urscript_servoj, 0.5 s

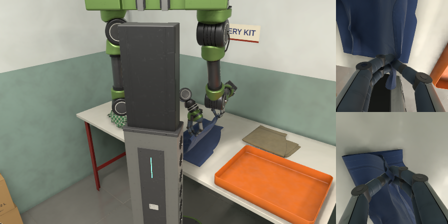R joints 10 12 76 39 -79 100, 562 -239 899, 0 0 -100, -43 -90 0, 0, tips 0 -8 145, 12 3 147, -12 4 147. L joints -65 -9 109 29 -72 132, 196 -138 953, 0 0 -100, -35 -94 0, 0, tips 0 7 145, 12 -4 147, -12 -5 147. Torso joints 790. Base. Camera -1075 -331 1704, 87 24 -43, 25 -97 -2
servoj([0.1798, 0.2146, 1.3185, 0.6887, -1.3726, 1.7465]) # right
rq_move(255) # right
set_thumb([0.000, -0.008, 0.145]) # right
set_index([0.012, 0.003, 0.147]) # right
set_middle([-0.012, 0.004, 0.147]) # right
servoj([-1.1258, -0.1564, 1.8979, 0.5070, -1.2524, 2.2999]) # left
rq_move(255) # left
set_thumb([0.000, 0.007, 0.145]) # left
set_index([0.012, -0.004, 0.147]) # left
set_middle([-0.012, -0.005, 0.147]) # left
set_torso([0.790])
set_base([0.000, 0.000, 0.0000])

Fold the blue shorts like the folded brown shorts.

servoj([0.1199, 0.2356, 1.3936, 0.6697, -1.4104, 1.8560]) # right
set_thumb([0.000, 0.020, 0.128]) # right
set_index([0.012, -0.019, 0.134]) # right
set_middle([-0.012, -0.019, 0.134]) # right
servoj([-0.9717, -0.2130, 2.1144, 0.5765, -1.4963, 2.2146]) # left
set_thumb([0.000, -0.020, 0.129]) # left
set_index([0.012, 0.019, 0.134]) # left
set_middle([-0.012, 0.018, 0.134]) # left
set_base([0.000, 0.000, -0.0001])
